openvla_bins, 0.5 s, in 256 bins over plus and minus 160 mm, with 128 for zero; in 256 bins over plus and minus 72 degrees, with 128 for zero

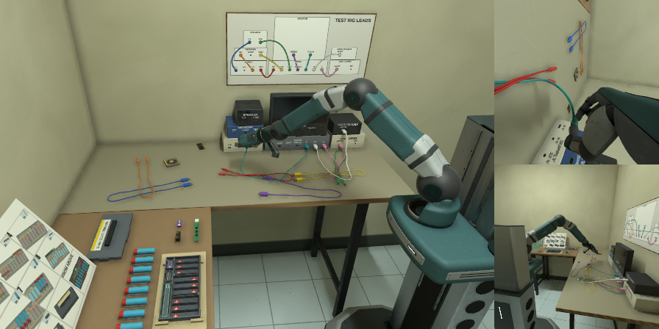R -3 -82 1520, -7 16 98, -100 -1 -7, 5, tips 18 33 107, 19 59 108, 6 46 62. Base. Camera 1633, 2 -86 -51

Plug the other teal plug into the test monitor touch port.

128 128 128 128 128 128 0 128 128 128 128 128 128 128 128 128 60 128 128
